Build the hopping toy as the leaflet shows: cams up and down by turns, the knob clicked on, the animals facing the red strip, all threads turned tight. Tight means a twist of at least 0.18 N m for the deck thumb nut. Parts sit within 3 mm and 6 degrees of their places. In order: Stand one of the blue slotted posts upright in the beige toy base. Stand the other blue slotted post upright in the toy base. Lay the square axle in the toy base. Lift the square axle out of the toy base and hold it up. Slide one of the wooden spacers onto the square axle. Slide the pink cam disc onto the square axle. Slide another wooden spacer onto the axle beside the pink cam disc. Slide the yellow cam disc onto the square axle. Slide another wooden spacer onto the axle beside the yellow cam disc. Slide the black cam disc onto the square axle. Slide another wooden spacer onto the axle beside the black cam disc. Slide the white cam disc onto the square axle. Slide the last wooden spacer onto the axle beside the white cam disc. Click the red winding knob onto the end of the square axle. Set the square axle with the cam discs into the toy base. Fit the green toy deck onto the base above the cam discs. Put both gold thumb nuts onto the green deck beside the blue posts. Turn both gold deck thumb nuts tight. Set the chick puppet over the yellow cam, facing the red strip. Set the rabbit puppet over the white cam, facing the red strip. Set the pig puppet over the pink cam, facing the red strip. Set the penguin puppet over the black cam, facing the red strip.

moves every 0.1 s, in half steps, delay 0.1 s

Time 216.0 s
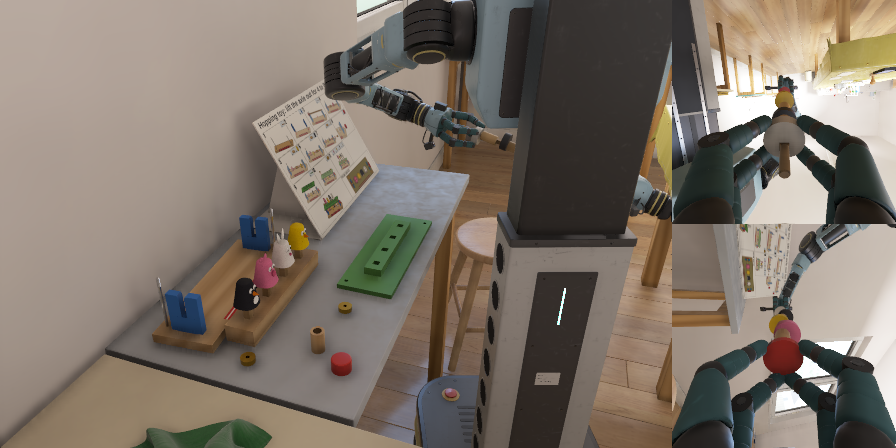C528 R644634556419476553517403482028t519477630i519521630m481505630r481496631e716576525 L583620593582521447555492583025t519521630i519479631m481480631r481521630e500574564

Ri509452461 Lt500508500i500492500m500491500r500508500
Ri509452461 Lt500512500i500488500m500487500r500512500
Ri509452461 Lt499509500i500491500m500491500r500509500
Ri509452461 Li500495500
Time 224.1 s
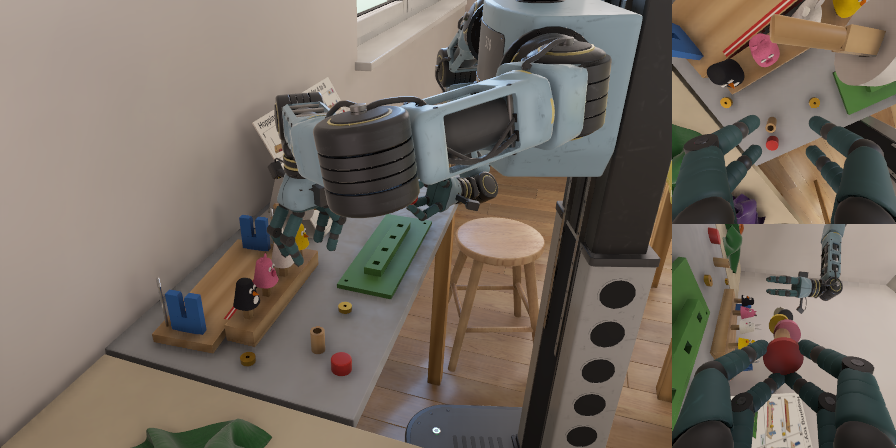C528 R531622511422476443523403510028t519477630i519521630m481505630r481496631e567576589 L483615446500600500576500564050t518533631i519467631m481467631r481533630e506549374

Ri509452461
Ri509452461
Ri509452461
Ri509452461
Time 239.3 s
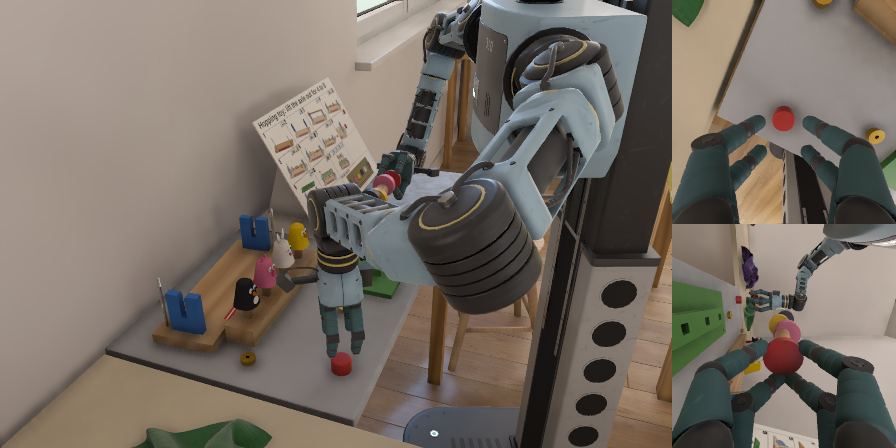C528 R523621530468483407511402514028t519477630i519521630m481505630r481496631e563559594 L496640421500600500485500599037t518527631i519473631m481473631r481527631e527562355

Ri509452461
Ri509452461
Ri509452461
Ri509452461
Ri509452461
Ri509452461
Ri509452461 L502502500
Ri510452461 L501514498
Ri510452461 L501528498
Ri510452461 L501542498
Ri510452461 L502550500499502502500
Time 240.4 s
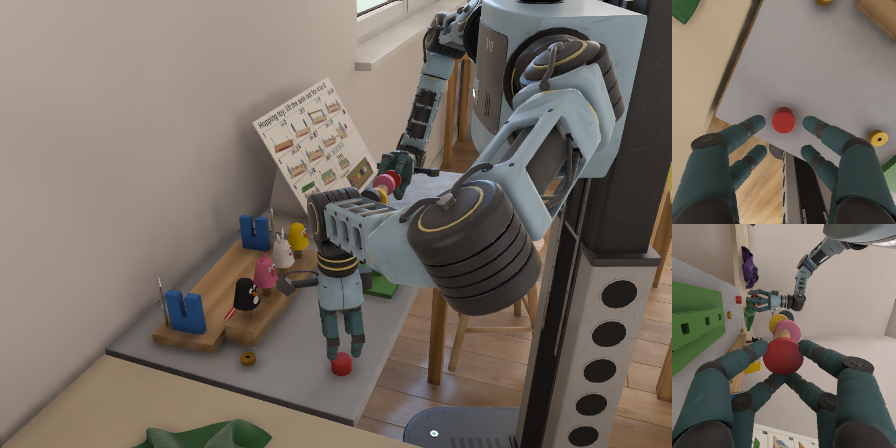C528 R523621530468483407511402514028t519477630i519521630m481505630r481496631e563559594 L496642421501600500484500599037t518527631i519473631m481473631r481527631e527563355

Ri510452461 L500546500
Ri510452461 L500538498t500492500i500509500m500508500r500492500
Ri510452461 Lt500488500i500512500m500511500r500488500
Ri510452461 L501510498t500488500i500512500m500512500r500488500
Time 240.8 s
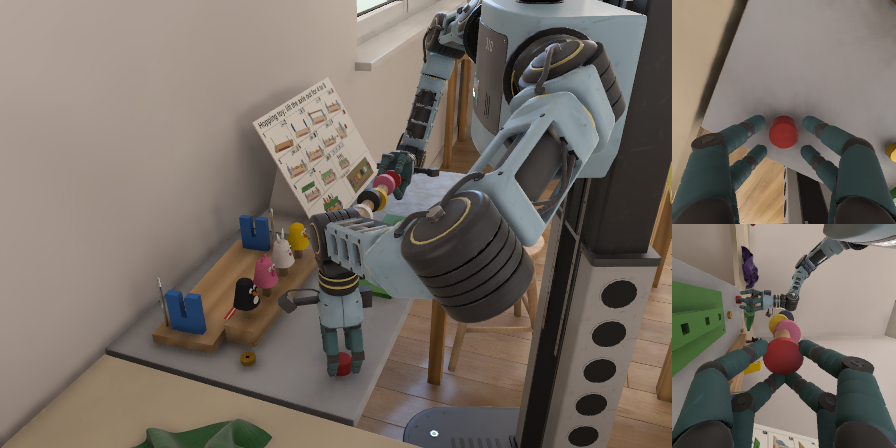C528 R523621530468483407510402514028t519477630i519521630m481505630r481496631e563559594 L496650421500600500485500599034t518525631i519475631m481474631r481526631e526566357

Ri510452461 Lt500497500i500505500m500506500r500494500
Ri510452461 Lt500495498i500509497m500508497r500492497
Ri510452461 Lt500489496i500516493m500515494r500485494
Ri510452461 L502494500t500489495i500517492m500516493r500484493
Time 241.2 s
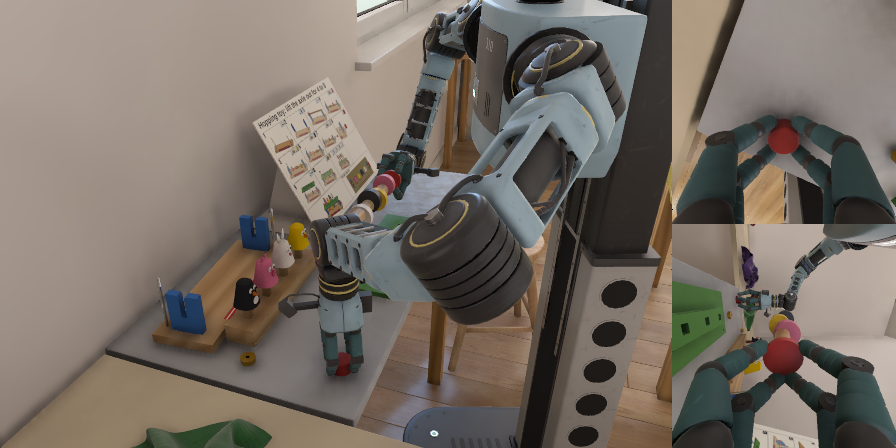C528 R523621530468483407511402514028t519477630i519521630m481505630r481496631e563559594 L496652421500600500485500599014t518515631i519485631m481484631r481515631e526566358

Ri510452461 L502484500t500491496i500514494
Ri510452461 L502468500r500486494e499482494
Ri510452461 L502446501502498500500i500514494m500513494r500485493
Ri510452461 L500430506509488496500m500514494
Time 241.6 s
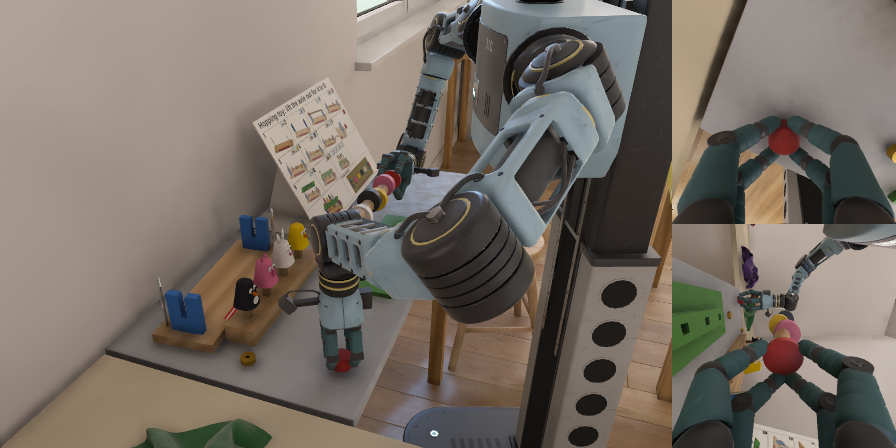C528 R523621530468483407511402514028t519477630i519521630m481505630r481496631e563559594 L496649421500600500485500599006t519511629i519489630m481488629r481513630e526565357

Ri510452461 L499426513529466484500t499492497i500515493m500515494r500484493
Ri510452461 L498428517547442474500t499491496i500518491m500517492r500482491
Ri510452461 L495432522559428463500t499489495i500519490m500518491r500480490
Ri510452461 L494432526561424454500
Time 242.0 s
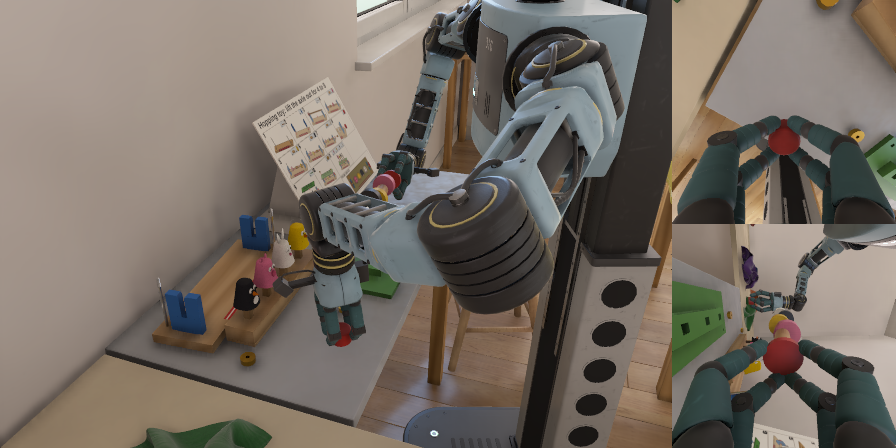C528 R523622531468483407511402514028t519477630i519521630m481505630r481496631e563559594 L496637423506599514468488594006t519511629i519489629m481488629r481513630e530560353

Ri510452461 L493434529559426446500
Ri510452461 L493434531557430438500m500518491
Ri510452461 L493436531555434431500
Ri510452461 L493436531553440425500
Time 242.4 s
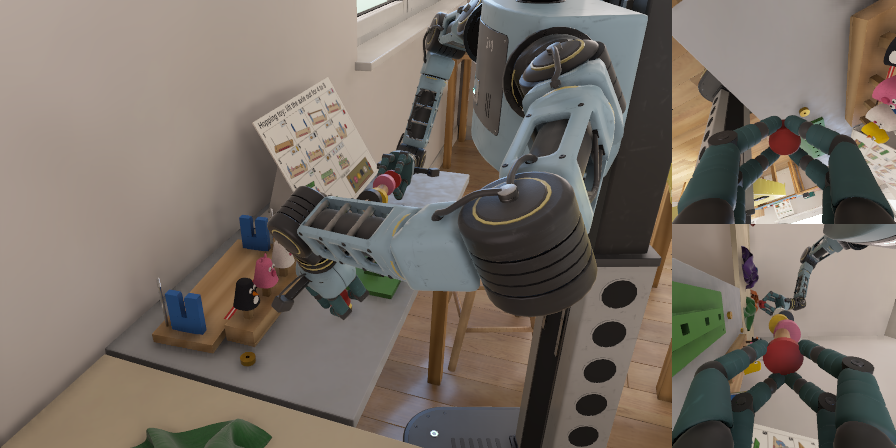C528 R523621530468483407511402514028t519477630i519521630m481505630r481496631e563559594 L495625429519583552426477563002t520508628i519490629m481489629r481513630e537557349

Ri510452461 L493438531550446419500
Ri510452461 L494438533548454414500
Ri510452461 L496440532547462410500
Ri510452461 L495444530543470415500e485524514
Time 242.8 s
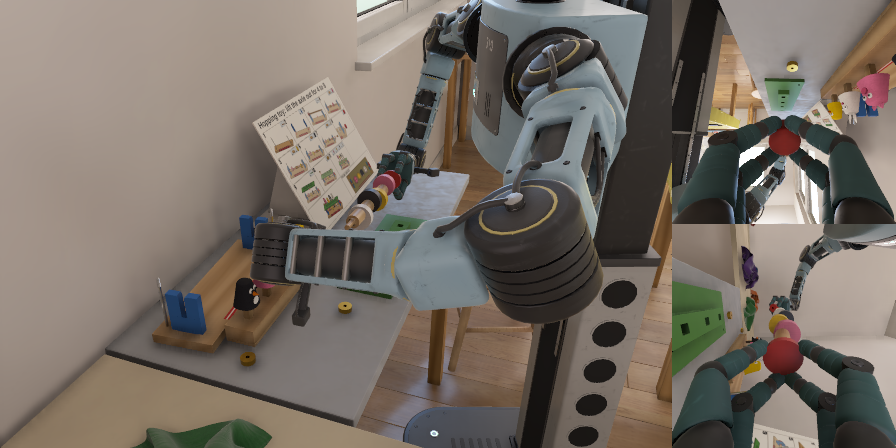C528 R523621530468483407511402514028t519477630i519521630m481505630r481496631e563559594 L494614435528551581405504530002t520508628i519490629m481489629r481512630e537560349

Ri510452461 L498456523534480432500
Ri510452461 L498470517523488451500
Ri510452461 L502484508514494472500
Ri510452461
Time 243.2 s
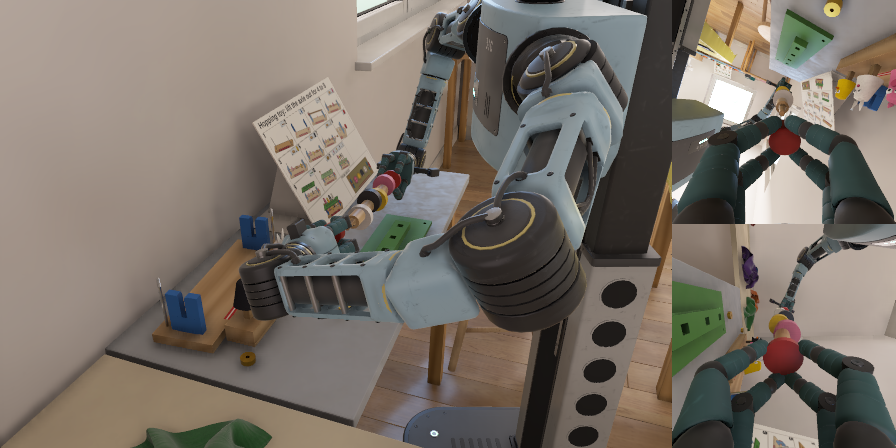C528 R523621530468483407510402514028t519477630i519521630m481505630r481496631e563559594 L493605440531519593411539522002t520508628i519490629m481489629r481512630e535563351

Ri510452461 L502498500
Ri510452461
Ri510452461
Ri510452461
Ri510452461
Ri510452461
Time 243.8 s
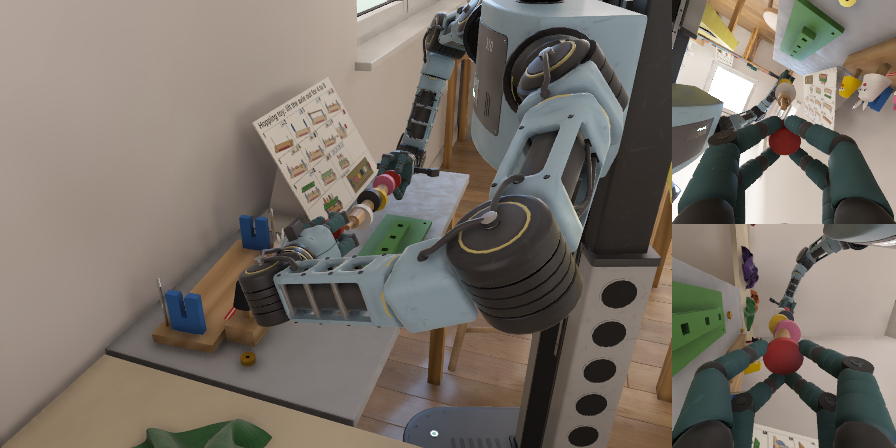C528 R523621530468483407511402514028t519477630i519521630m481505630r481496631e563559594 L493604441531515594413544522001t520508628i519490629m481489629r481512630e535564351

Ri510452461
Ri510452461
Ri510452461
Ri510452461
Ri510452461
Ri510452461 L504500501
Ri510452461 L508504506
Ri510452461 L514512513
Ri510452461 L520520522499502502500
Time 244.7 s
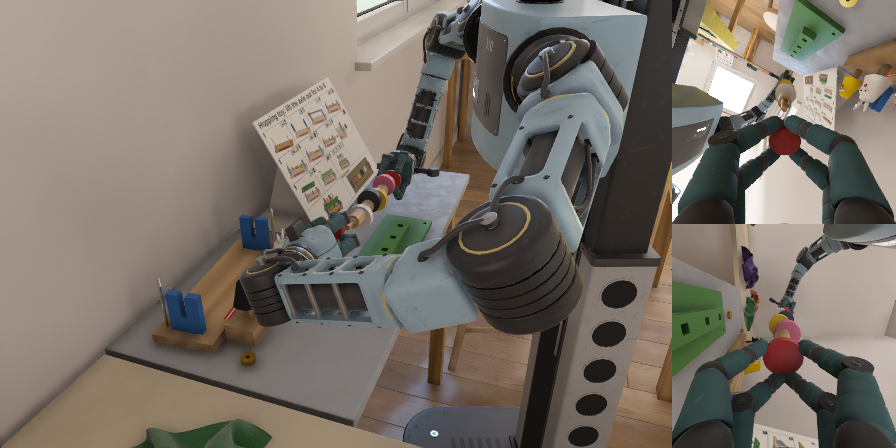C528 R523621530468483407510402514028t519477630i519521630m481505630r481496631e563559594 L494604441531515594413544522001t520508628i519490629m481489629r481512630e535564351

Ri510452461 L524526529
Ri510452461 L522522530
Ri510452461 L517514525498500500500
Ri510452461 L514506521
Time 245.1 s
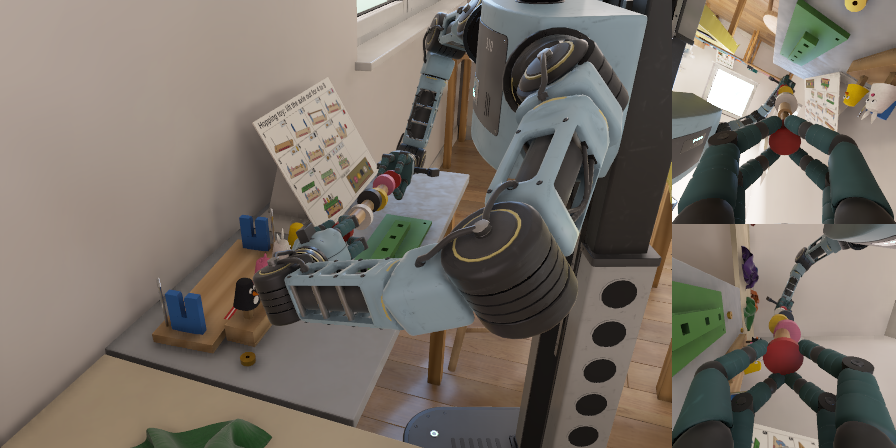C528 R523621530468483407510402514028t519477630i519521630m481505630r481496631e563559594 L497608446531515594412543522001t520508628i519490629m481489629r481512630e535566352

Ri510452461 L511504520
Ri510452461 L509502520
Ri510452461 L507502519
Ri510452461 L509502520
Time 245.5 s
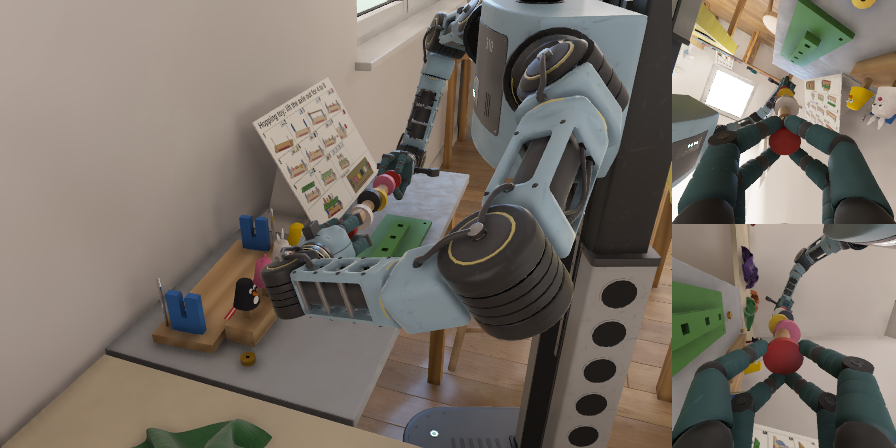C528 R523621530468483407510402514028t519477630i519521630m481505630r481496631e563559594 L499609450531516594412543522001t520508628i519490629m481489629r481513630e534567353

Ri510452461 L509502520
Ri510452461 L509504520
Ri510452461 L511502520
Ri510452461 L511502518
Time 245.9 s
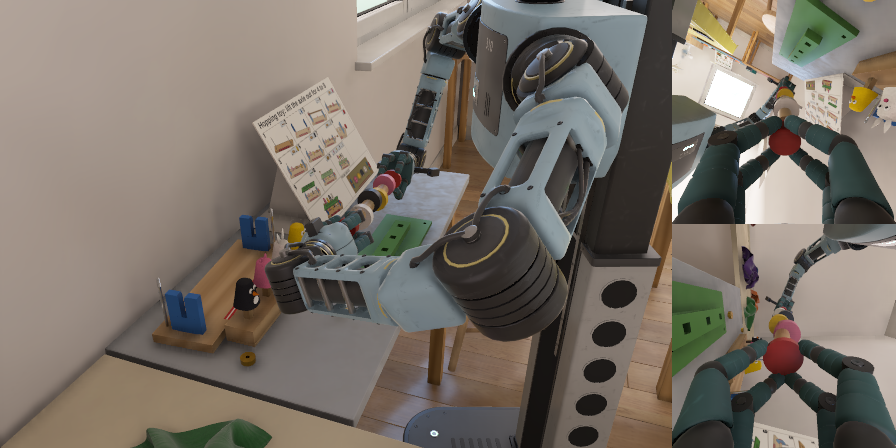C528 R523622531468484407510402514028t519477630i519521630m481505630r481497631e563559594 L499610453531516594412543522001t520508628i519490629m481489629r481512630e533568354

Ri510452461 L510502516
Ri510452461
Ri510452461
Ri510452461 L506500507
Ri510452461
Ri510452461
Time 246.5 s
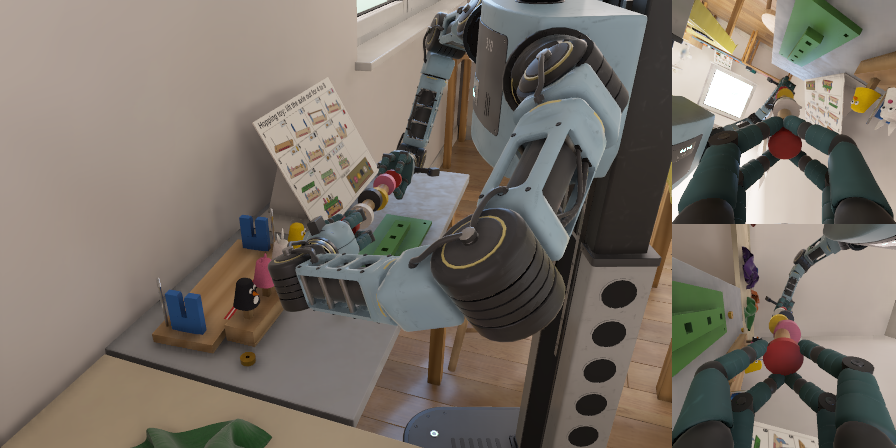C528 R523622531468484407510402514028t519477630i519521630m481505630r481496631e563559594 L500610455531516594412543521000t520507627i519492628m481491628r481510629e533569354

Ri510452461 L505500505
Ri510452461 L504500499
Ri510452461 L502498493
Ri510452461 L499498488
Ri510452461 L499498488
Ri510452461 L499498490
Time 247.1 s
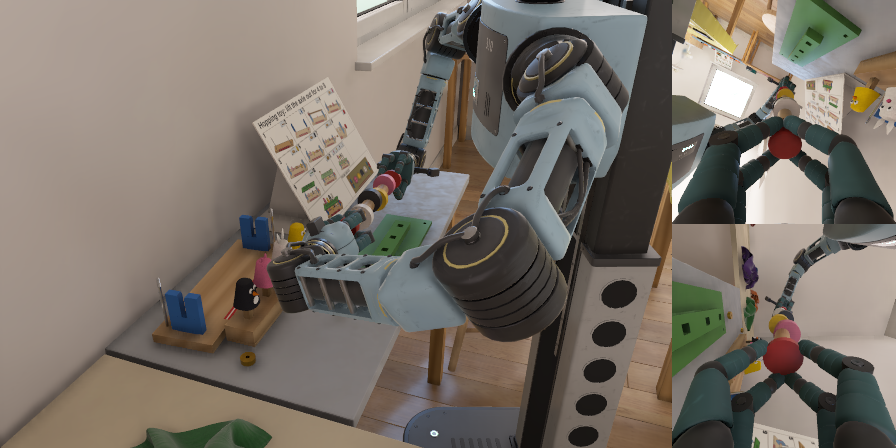C528 R523621530468483407510402514028t519477630i519521630m481505630r481496631e563559594 L500610453531516594412543522000t520507627i519492628m481491628r481511629e533569354

Ri510452461
Ri510452461
R502500501i510452461
Ri510452461
Ri510452461
Ri510452461
Ri510452461 Lt499494498i500515493m500515493r500484492
Ri510452461 Lt499502500i500505497m500506497r500493496
Ri510452461 Lt499513503i500490502m500491502r500508501
Ri510452461 Lt499519504i500482503m500483503r500515503
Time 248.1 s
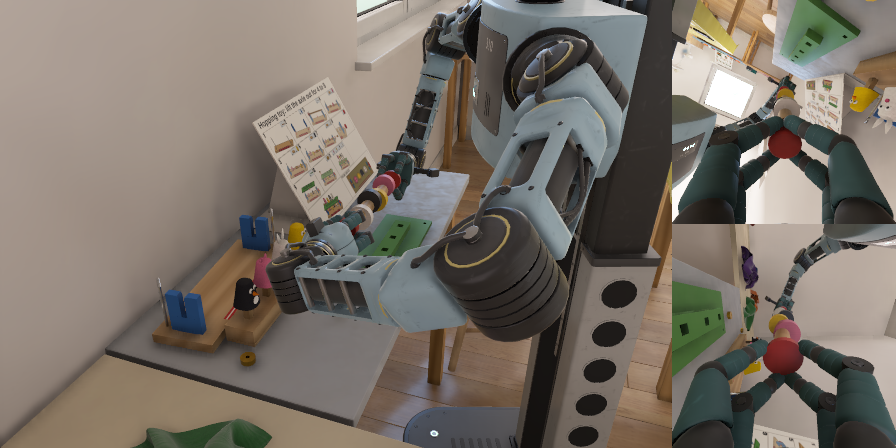C528 R523622530468483407511402514028t519477630i519521630m481505630r481496631e563559594 L500610453531516594412543522000t520508628i519492628m481490628r481511629e533568354

Ri510452461 Lt499518503i500480503m500482503r500516503
Ri510452461 Lt499513501r500515502
Ri510452461 Lt499504500i500494500m500495500r500506500
Ri510452461 Lt500499500i500499500r500501500
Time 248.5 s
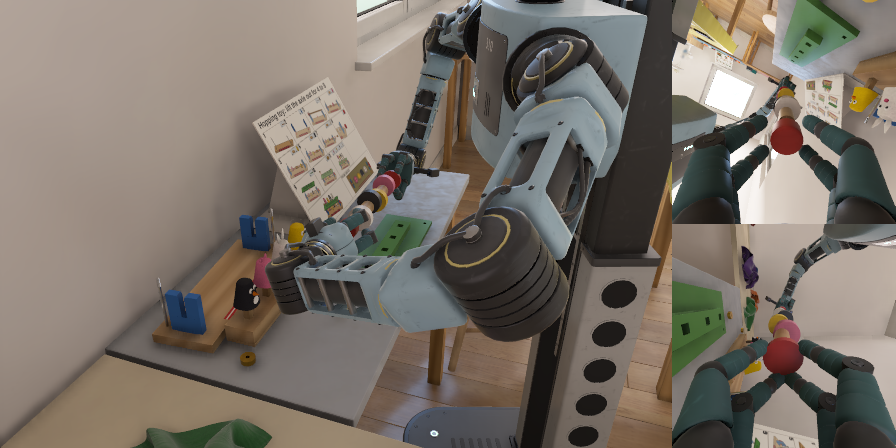C528 R523622530468483407510402514028t519477630i519521630m481505630r481496631e563559594 L499610452531516594412543522038t519528631i519473631m481474631r481527632e533568354

Ri510452461 L501500496i500501500
Ri510452461 L496498484
Ri510452461 L492494469r500499500
Ri510452461 L487492456
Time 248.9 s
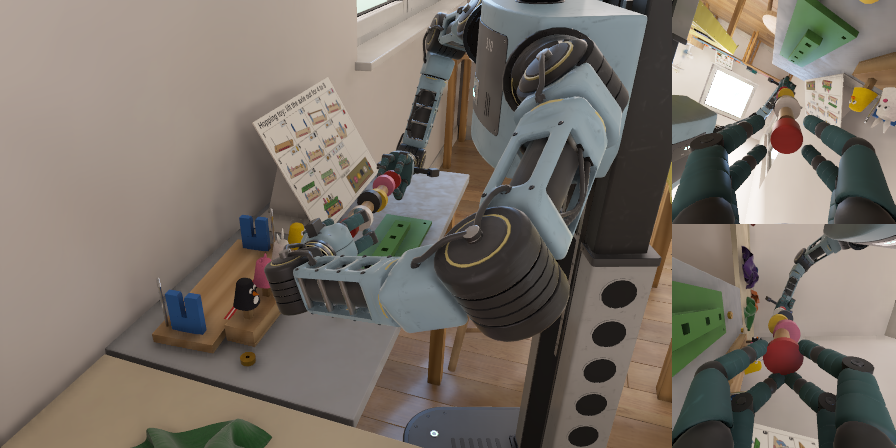C528 R523622530468483407510402514028t519477630i519521630m481505630r481496631e563559594 L499610452531516594412543522038t519527631i519473631m481473631r481528631e534568354

Ri510452461 L486492454
Ri510452461 L490494469
Ri510452461 L496496484
Ri510452461 L501498496
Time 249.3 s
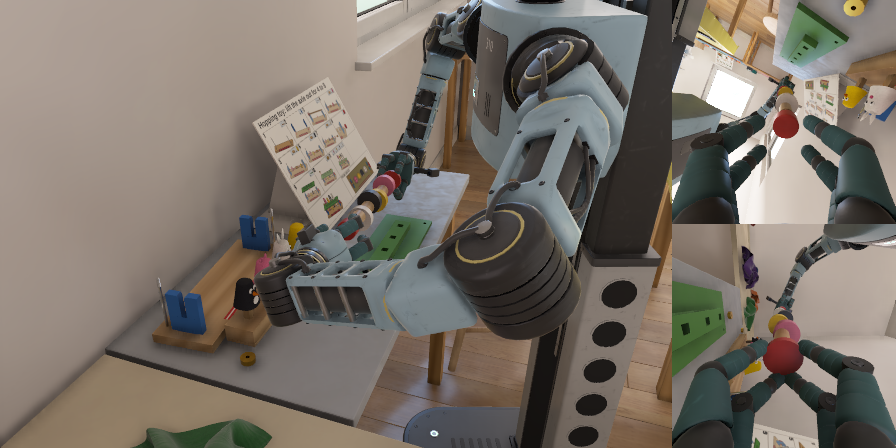C528 R523622530468483407510402514028t519477630i519521630m481505630r481496631e563559594 L497608445531516594412543522038t519527631i519473631m481473631r481527631e535566352

Ri510452461
Ri510452461
Ri510452461 B500500498
Ri510452461 B503502488
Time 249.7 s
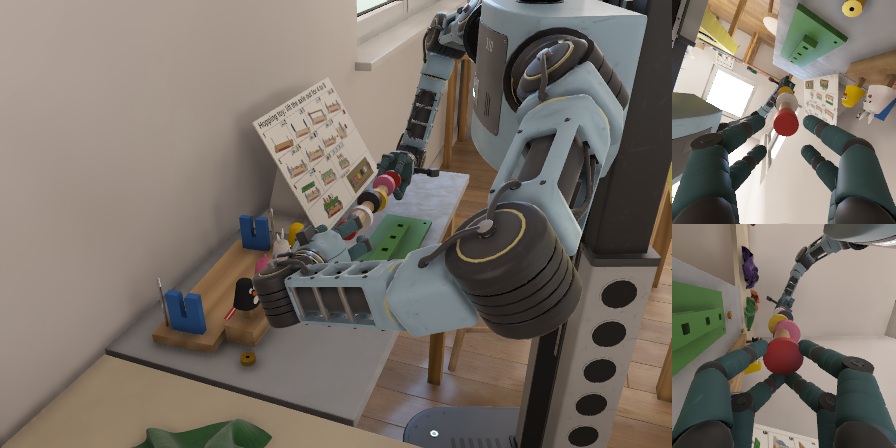C528 R523622530468483407510402514028t519477630i519521630m481505630r481496631e563559594 L497608444531516594412543522038t519527631i519473631m481473631r481527631e535566352

Ri510452461 B507504472
Ri510452461 B511506455
Ri510452461 B513507443
Ri510452461 B515508436
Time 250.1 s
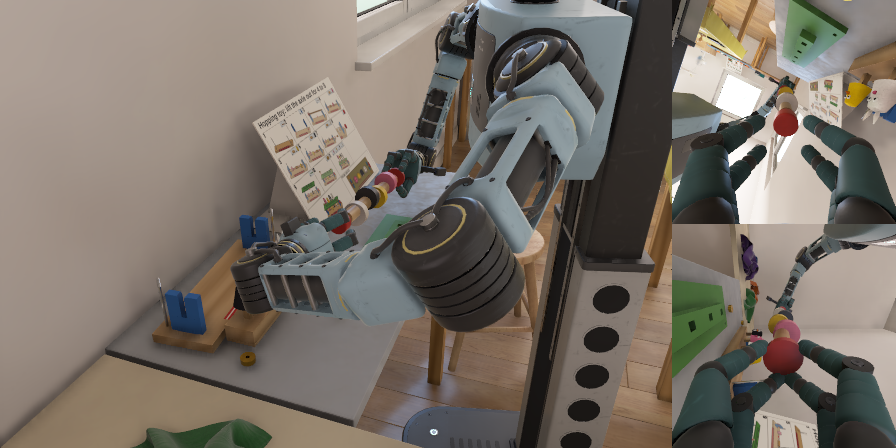C528 R526622534459483410512402513028t519477630i519521630m481505630r481496631e570559594 L491608451541516590415543531038t519527631i519473631m481473631r481527631e524566355

Ri510452461 B516509435
Ri510452461 B515508440
Ri510452461 B512506450
Ri510452461 B508504464
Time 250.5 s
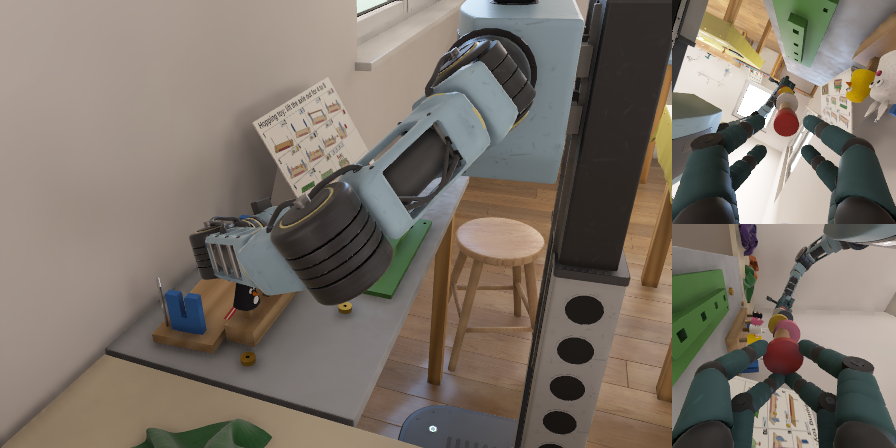C528 R533622541443484420514402510028t519477630i519521630m481505630r481496631e588559592 L483608466557516581422543546038t519527631i519473631m481473631r481527631e496566365

Ri510452461 B504503481
Ri510452461
Ri510452461
Ri510452461
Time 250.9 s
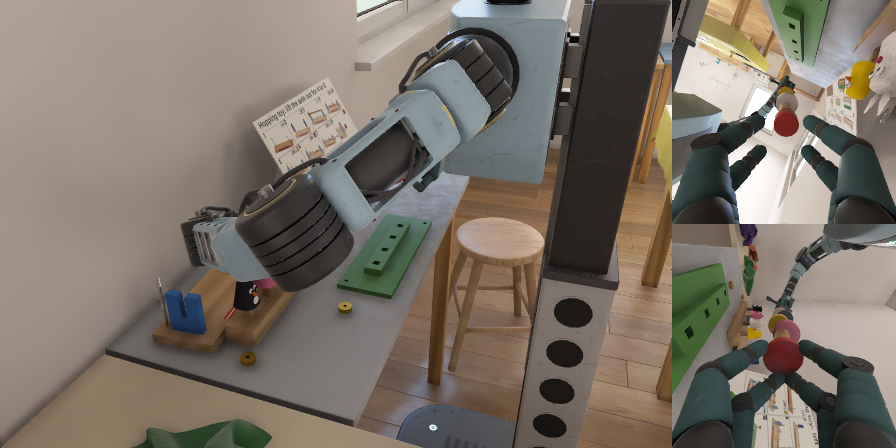C528 R535622543439483423515402510028t519477630i519521630m481505630r481496631e594559590 L482608470561516578425543550038t519527631i519473631m481473631r481527631e487566371

Ri510452461
Ri510452461
Ri510452461
Ri510452461
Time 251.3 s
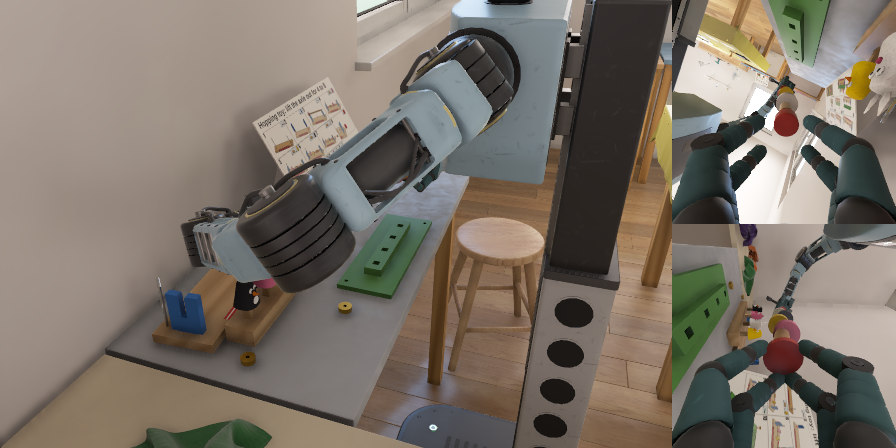C528 R535622543439483423515402510028t519477630i519521630m481505630r481496631e594559590 L481608470561516578425543550038t519527631i519473631m481473631r481527631e487566370

Ri510452461
Ri510452461
Ri510452461
Ri510452461
Ri510452461
R502500500i510452461 L502498500501500504500t500499500i500501500m500501500r500498500
R499506502500496500500i510452461 L506490500500502515500t500494498i500508498m500508498r500491498
R493514506500490500500i510452461 L511482503498504532500t500499500i500501500m500501500r500498500
R484526510502482500500i510452461 L524474513494512557500t500493499i500510498m500510498r500490498
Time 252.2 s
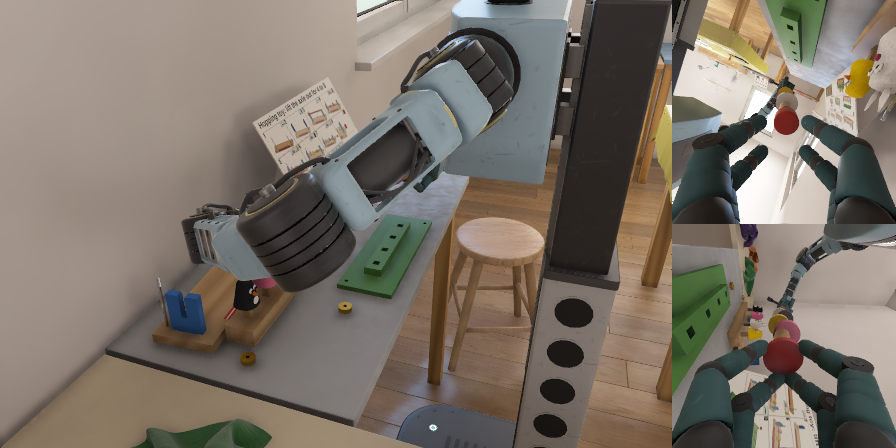C528 R535622543440484422514401510028t519477630i519521630m481505630r481496631e594559590 L482608470560519577423539550031t519524630i519476630m481476630r481523631e487566370

R476534510504476499500i510452461 L534472522491520581500t500500501i500499501m500499501r500501501
R465530501504472499500i510452461 L543478532489528594500m500499501
R455520486506470499500i510452461 L549486539487536596500r500504501
R449506476506468499500i510452461 L552496543485544595500
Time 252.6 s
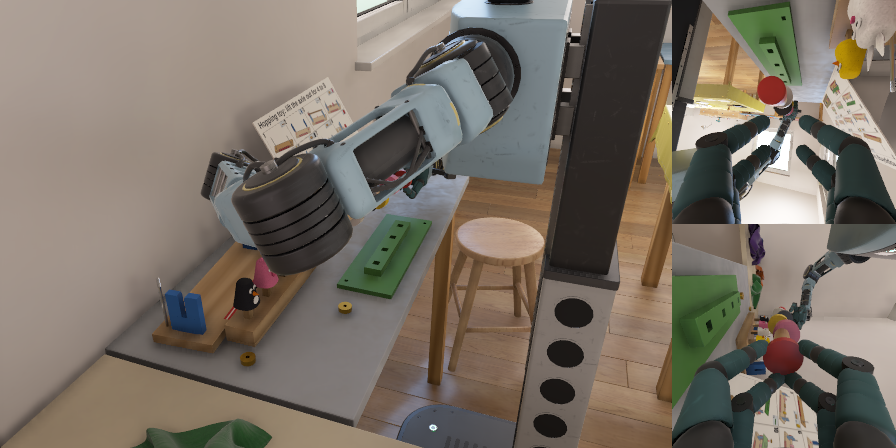C528 R530628544452486413512401509028t519477630i519521630m481505630r481496631e587564590 L488605475553551568419505559030t519523631i519477631m481477631r481522631e487559368

R445498471505468497500i510452461 L552500543480552594500
R445492471505470497500i510452461 L551504541477556588500
R448492474505472497500i510452461 L551508541472562583500e425480626
R458494480506478499500i510452461 L551510541466566577500e427472659
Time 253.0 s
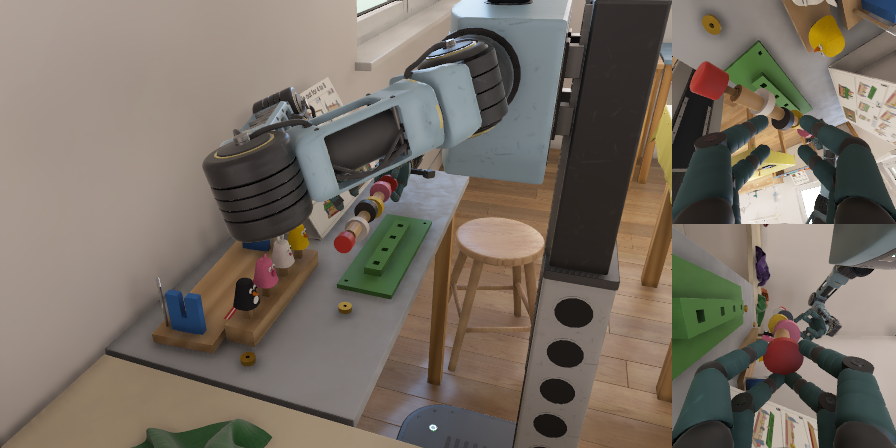C528 R521628539469490405508401508028t519477630i519521630m481505630r481496631e579568589 L497606482534583545449476582031t519524631i519476631m481477631r481524631e478556378

R470496487504484499500i510452461 L553512540462570571500e440462688
Ri510452461 L553512540456572565500
Ri510452461 L552512536456568556500
R501496498i510452461 L544508528461556541500
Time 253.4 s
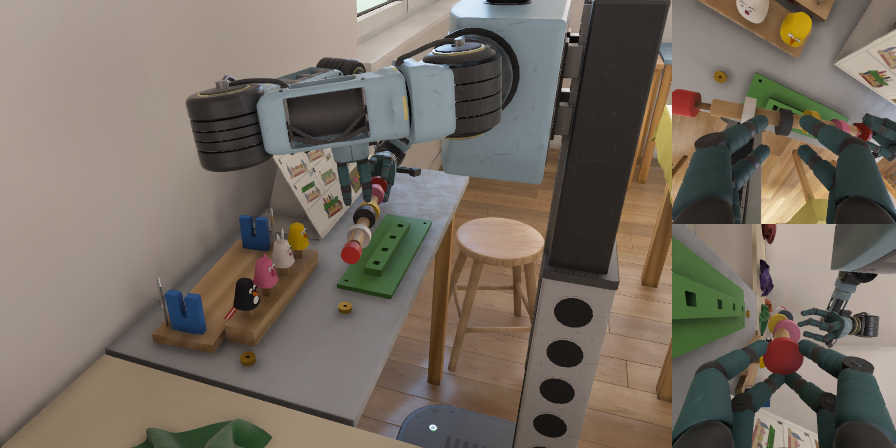C528 R516628537478493403507400506028t519477630i519521630m481505630r481496631e572569588 L505609489507599513497487599031t519524631i519476631m481476631r481524631e466551409

Ri510452461 L532504519471540526500
Ri510452461 L518502506483522513500
Ri510452461
Ri510452461
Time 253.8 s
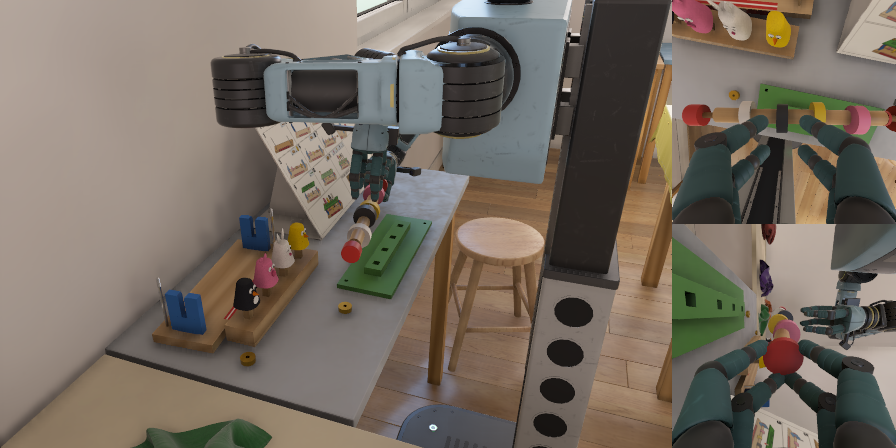C528 R516628537478493403507400506028t519477630i519521630m481505630r481496631e572569589 L509610492492600496520506598031t519524631i519476631m481476631r481524631e468546432

Ri510452461
Ri510452461 L502500500
Ri510452461
Ri510452461
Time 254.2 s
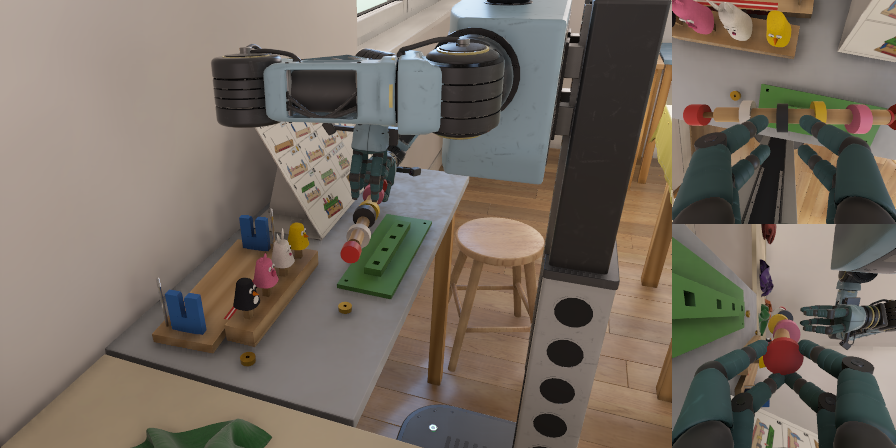C528 R516628537478493403507400506028t519477630i519521630m481505630r481496631e572569589 L509610492492600496521506598031t519524631i519476631m481476631r481524631e468546433

Ri510452461
Ri510452461
Ri510452461
Ri510452461
Ri510452461
Ri510452461
Ri510452461 L501502498
Ri510452461 L501512496502500501500
Ri510452461 L499526494
Ri510452461 L496542493503500503500
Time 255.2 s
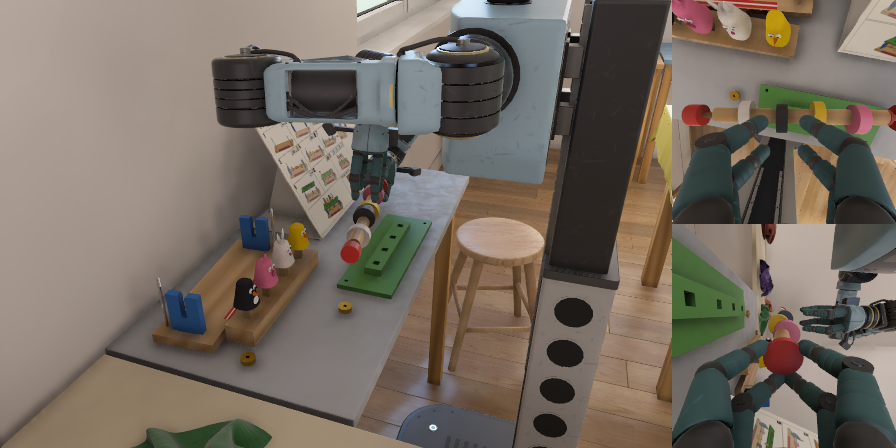C528 R516628537478493403507400506028t519477630i519521630m481505630r481496631e572569589 L509610492492600496521506598031t519524631i519476631m481476631r481524631e468547433

Ri510452461 L496550493505500503500
Ri510452461 L496548493
Ri510452461 L496540493503500503500t500494500i500505500m500505500r500494500
Ri510452461 L499524496
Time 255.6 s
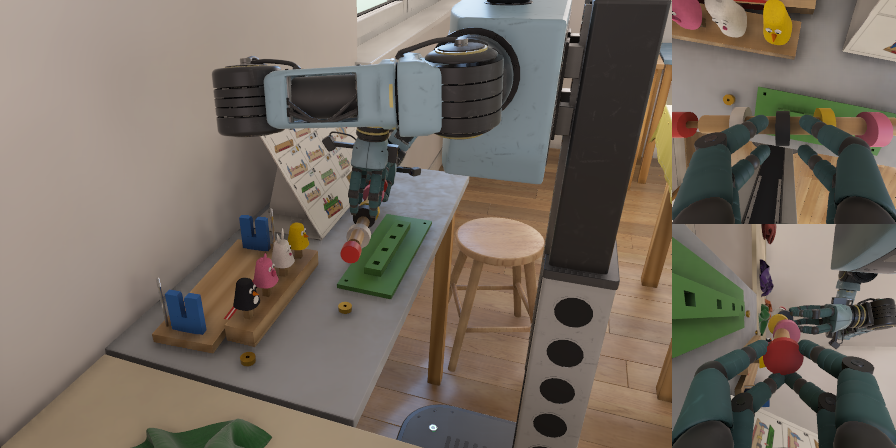C528 R516628537478493403507400506028t519477630i519521630m481505630r481496631e572569589 L509618491491600498520504598031t519524631i519476631m481476631r481524631e468550432

Ri510452461 Lt500494500i500505500m500505500r500494500
Ri510452461 L501502498t500494500i500505500m500505500r500494500
Ri510452461 Lt500494500i500505500m500505500r500494500
Ri510452461 Lt500494500i500505500m500505500r500494500
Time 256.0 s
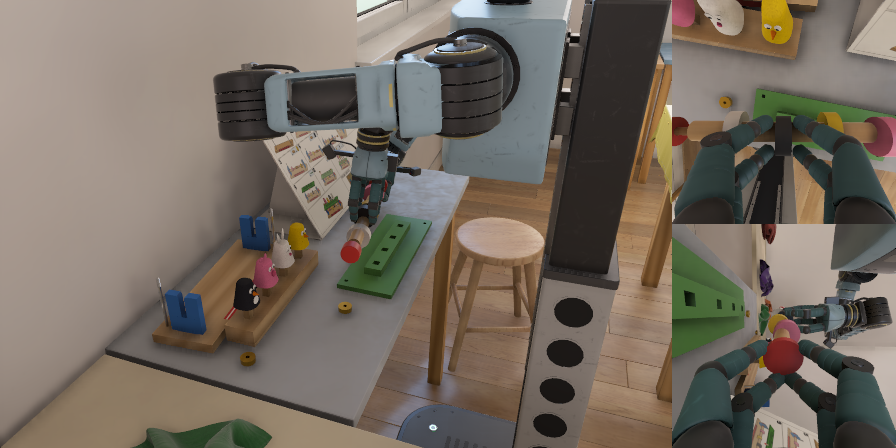C528 R516628537478493403507400506028t519477630i519521630m481505630r481496631e572569589 L508622491490599498520504598018t519516631i519481631m481482631r481517631e468551432

Ri510452461 Li500505500m500505500r500495500
Ri510452461 Lt500491496i500513495m500513495r500487495
Ri510452461 Lt500479488i500532482m500531482r500469481
Ri510452461 Lt500472481i500541470m500541470r500459469
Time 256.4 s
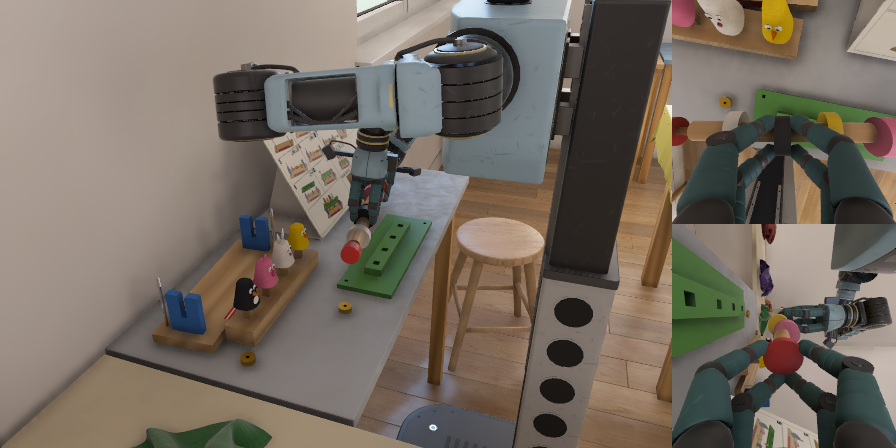C528 R516628537478493403507400506028t519477630i519521630m481505630r481496631e572569589 L508622491490599498520504598012t519512632i519484632m481485632r481513632e468551432

R501498498500500500500t499524490i506458471m500466473r500536470 L501500498502502500500t500475485i500538475m500537475r500463474
Rt500507498i503487496m500488494r500512494 L501500498504502499500i500538474m500538474r500463474
Rt500499500i500501500m500501500r500499500 L501500496506500499500t500473483i500542469m500541469r500460469
Rt500497500i500503500m500503500r500497500 L501498496508500498500t500472482i500543467m500542467r500459467
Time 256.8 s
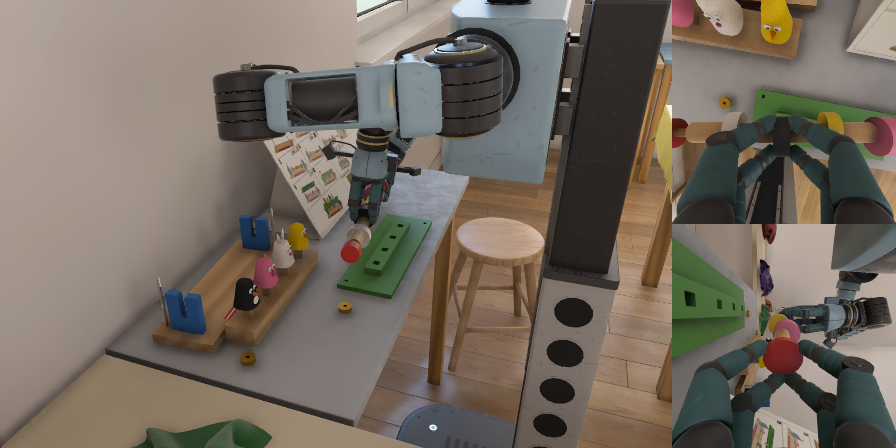C528 R516628537478493403507400505029t519476630i519522630m481506630r481496631e573569589 L508622491490599499521503598009t519511630i519485631m481486631r481512631e468551432

Rt500495500i500505500m500506500r500494500 L501498496510500498500
Rt500483500i500518500m500527500r500468499 L501498496510502498500
Rt500482501i500520501m500526501r500463498 L501498496508502498500i500543466m500542466r500459466
Rt500492501i500516500r500475499 L501498496506500499500
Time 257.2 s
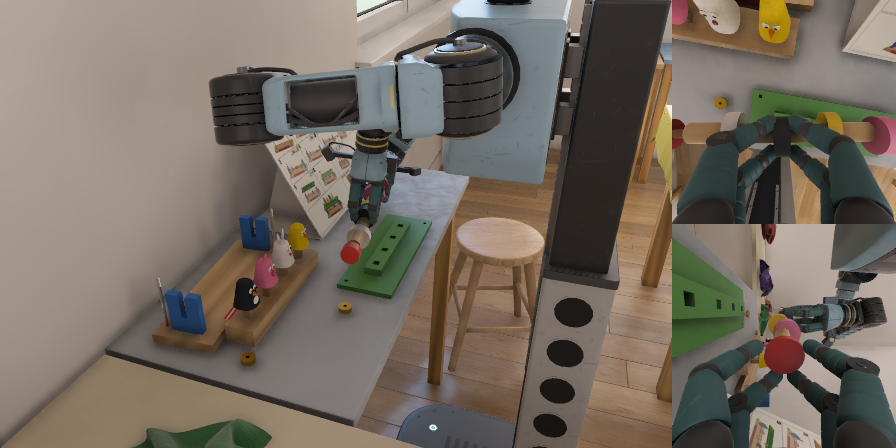C528 R516627537478493403507400506046t519468630i519530630m481515631r481486632e572569589 L508622490491600504521498598009t519510630i519486631m481486631r481512631e468552429

Rt500503500i500503500r500492499
Rt500506500i500495500m500504500 L499498490
R502500501i500493501 L496496483500498500500
R504500517i500494500 L486490470502488500500t499471481i500544465m500543465r500458465
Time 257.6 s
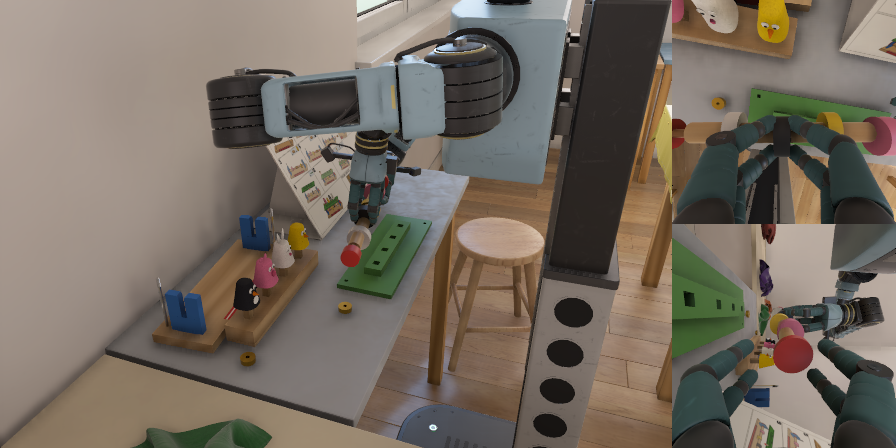C528 R516627537478493403507400506063t519462631i519542631m481534631r481462631e572569589 L508622490492599506521495598008t519510630i519486631m481486631r481511631e467552427

R509502535i500497500m500501500 L472482462501470498500
R512502548 L449462461503434495500
R514502548 L427442465504400493500
R510500532 L419424473506378490500
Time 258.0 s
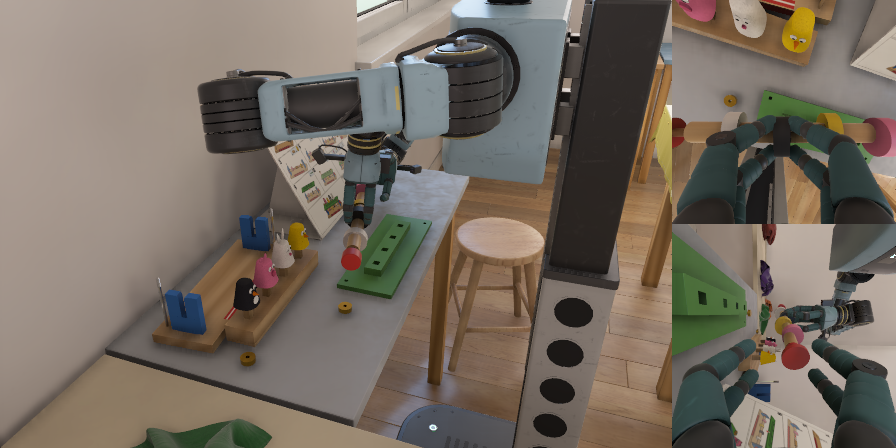C528 R517628542478493403507400506057t519463631i519537631m481535631r481463631e573569588 L504619484492600506504494600008t518511630i519486631m481486631r481511631e466551418

L415416480504370491500e501470440
L414416487504366491500e501464456
L412422493502366493500
R501500498 L402438498503368495500t500472482r500458466
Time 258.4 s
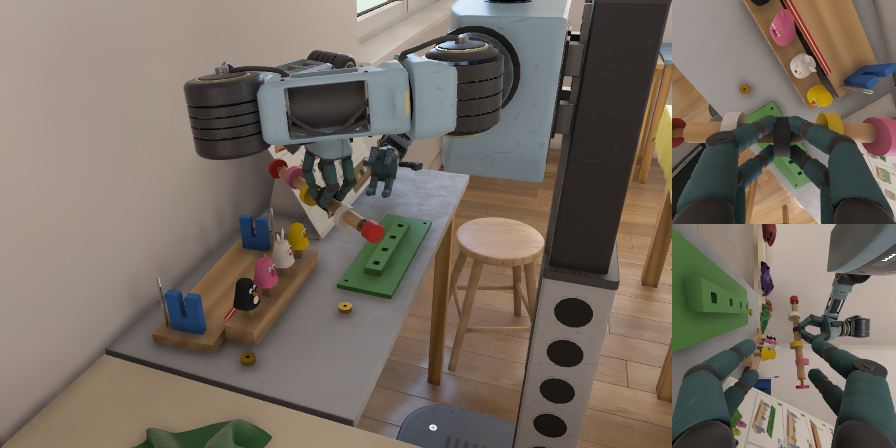C528 R518628547478493403507400506057t519463631i519537631m481536631r481463631e572569588 L489605481495600504434493574008t518510630i519486631m481486631r481511631e466546407

L395458502503368495500
L390490505503368495500
L390516505501368496500
L392540505500368498500
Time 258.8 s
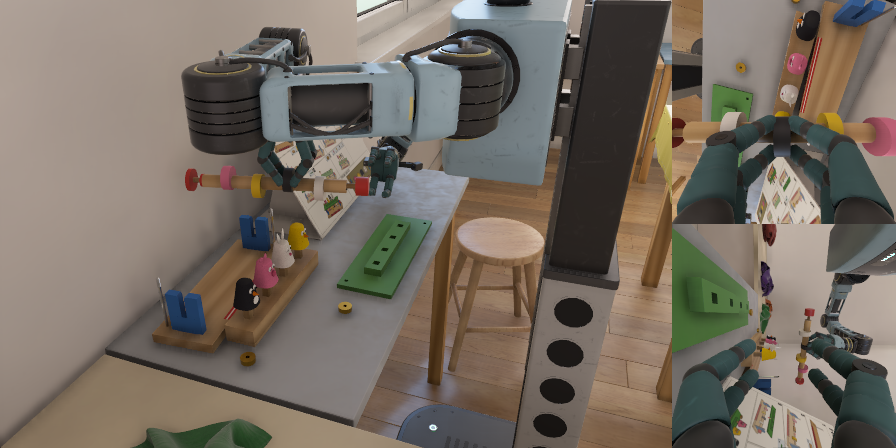C528 R518628547478493403507400506057t519463631i519537631m481536631r481463631e573569589 L471597481497600501400497503008t519511630i519486631m481486631r481511631e467543404

L397556501500368498500
L403566502498370500500
L413566499499378502500e499522527
L432556499499402502500
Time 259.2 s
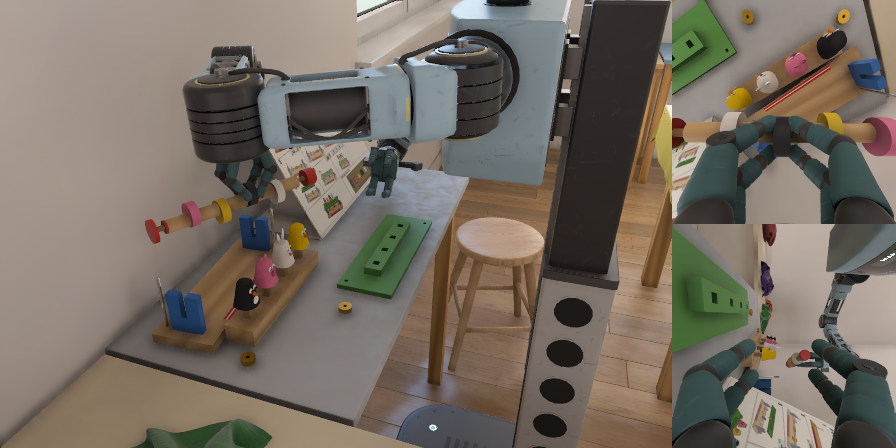C528 R518628547478493403507400506057t519463631i519537631m481536631r481463631e573569589 L452606482499600499429499430008t519511630i519486631m481486631r481511631e466547407

L452538498499430502500
L475522498500462502500
hold
hold
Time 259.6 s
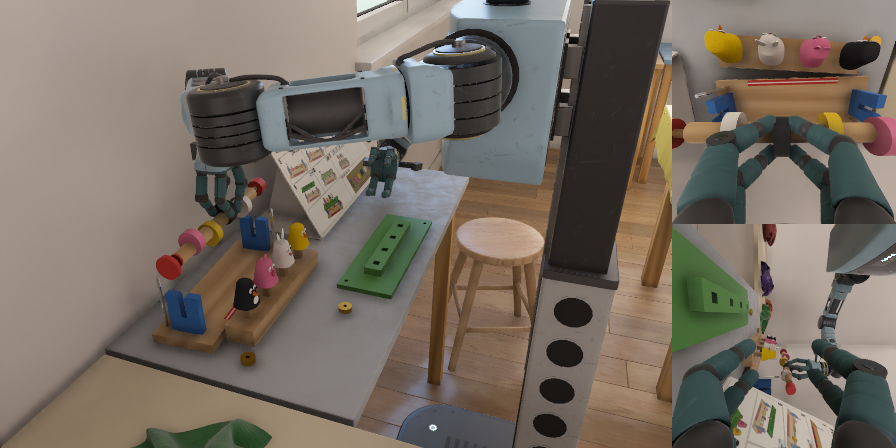C528 R518628547478493403507400506057t519463631i519537631m481536631r481463631e573569588 L442613482500600497470497405008t519511630i519486631m481486631r481511631e466550411

L502498500500500502500
hold
hold
hold
